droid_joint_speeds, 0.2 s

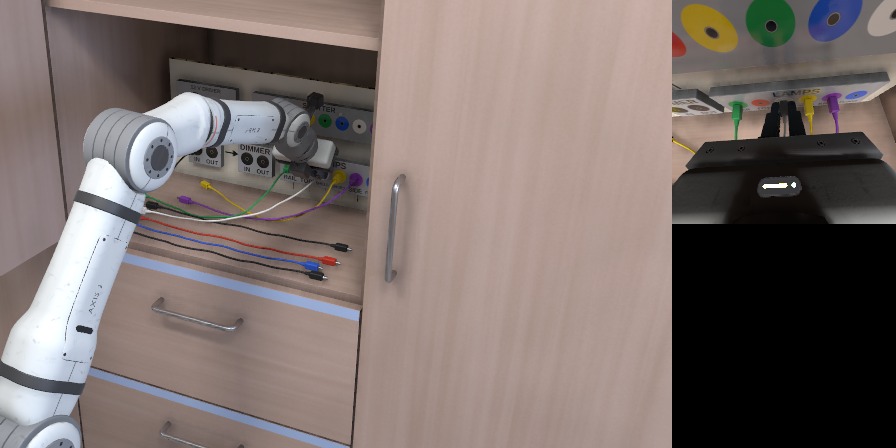R joints 9 29 76 13 28 -17, 813 -93 81, 75 -1 -67, -1 -100 0, 11. Torso joints 316. Base. Camera -530 -619 655, 85 31 -43, 36 -93 5

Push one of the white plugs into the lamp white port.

[-0.02, 0.07, -0.10, -0.04, 0.03, 0.05, 1.00, 0.000, 0.000, 0.000, 0.00]
